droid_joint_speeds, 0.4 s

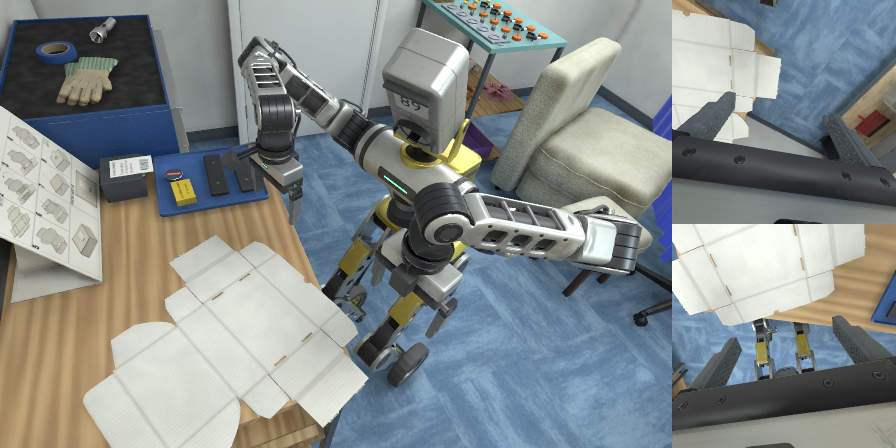R joints 135 27 -103 92 -51 97 -117, 393 -94 301, 0 0 -100, 0 -100 0, 110. L joints 155 41 -128 89 -46 103 -143, 393 250 345, 0 0 -100, 0 100 0, 110. Torso joints 297. Base. Camera 753 400 902, -51 -45 -73, -74 67 10

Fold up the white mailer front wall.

[0.00, 0.00, 0.00, 0.00, 0.00, 0.00, 0.00, 0.00, 0.00, 0.00, 0.00, 0.00, 0.00, 0.00, 0.00, 0.00, 0.000, 0.025, -0.002, -0.548]
